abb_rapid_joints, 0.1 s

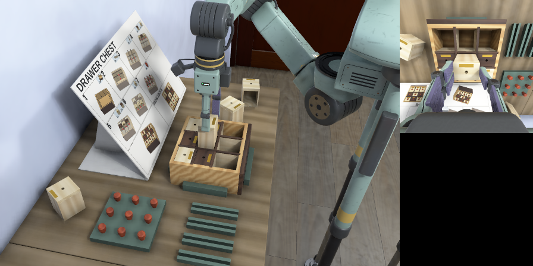R joints 27 117 -61 118 -52 100 86, 477 235 156, 0 0 -100, -26 97 0, 51. Torso joints 579. Base. Camera 171 885 720, 34 -68 -65, -89 -45 0
MoveAbsJ [27.3,117.5,-60.8,117.7,-51.9,99.7,86.1], vmax, fine, tool0;
g_MoveTo 51.0;
Set_torso [579.4];
Set_base [0.0,0.0,0.0];

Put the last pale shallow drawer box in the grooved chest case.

MoveAbsJ [27.3,117.3,-61.0,117.9,-52.1,99.4,86.1], vmax, fine, tool0;
g_MoveTo 41.8;
